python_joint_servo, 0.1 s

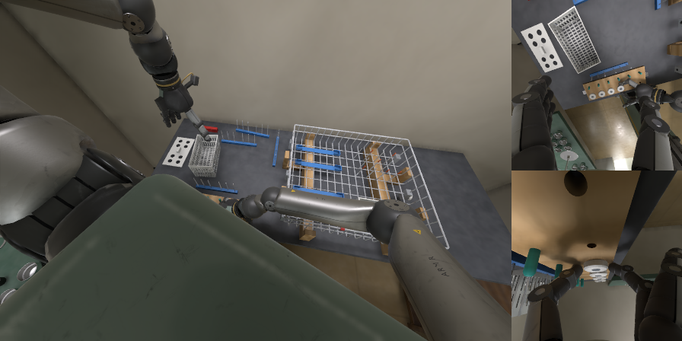R joints 59 -7 -113 89 -29 -14 -31, 214 294 33, -24 63 -74, -93 -37 -1, 38, tips 0 -31 144, 23 99 132, 0 25 146, -23 99 132. L joints 6 130 -12 131 -59 26 -138, 342 443 337, 0 0 -100, 0 -100 0, 126, tips 0 76 145, 23 -74 147, 0 -74 147, -23 -74 147. Torso joints 851. Base. Camera 112 40 734, 45 28 -85, 54 -84 0
right.servo_j([1.037, -0.130, -1.973, 1.553, -0.498, -0.237, -0.534])
right.gripper.move(0.038)
right.move_thumb(0.000, -0.031, 0.144)
right.move_index(0.023, 0.099, 0.132)
right.move_middle(0.000, 0.025, 0.146)
right.move_ring(-0.023, 0.099, 0.132)
left.servo_j([0.113, 2.265, -0.214, 2.290, -1.035, 0.460, -2.411])
left.gripper.move(0.126)
left.move_thumb(0.000, 0.076, 0.145)
left.move_index(0.023, -0.074, 0.147)
left.move_middle(0.000, -0.074, 0.147)
left.move_ring(-0.023, -0.074, 0.147)
torso.move(0.851)
base.move(0.000, 0.000, 0.000)

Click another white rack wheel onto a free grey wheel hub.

right.servo_j([1.035, -0.131, -1.975, 1.550, -0.502, -0.235, -0.532])
right.gripper.move(0.034)
right.move_thumb(0.000, -0.028, 0.144)
right.move_index(0.023, 0.102, 0.129)
right.move_ring(-0.023, 0.102, 0.129)
